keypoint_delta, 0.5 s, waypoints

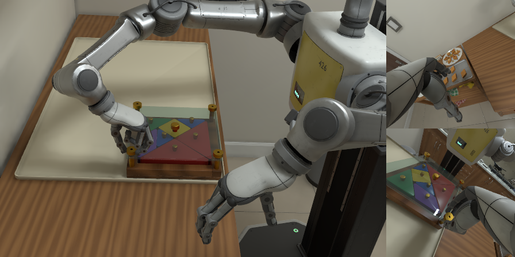R -115 717 931, 0 100 1, 100 0 6, 19, tips 16 33 134, 26 67 135, 7 68 134, -11 47 60. L 112 577 556, 0 100 0, 97 0 24, 104, tips 9 10 133, 25 -112 135, 6 -113 135, -11 -113 131. Base. Camera 810, 3 57 82, 100 -6 0

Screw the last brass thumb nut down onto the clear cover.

R500500502526500516476500474t501522493i498491497m499491497r500500500 L500500500500500500500500500 B500500500
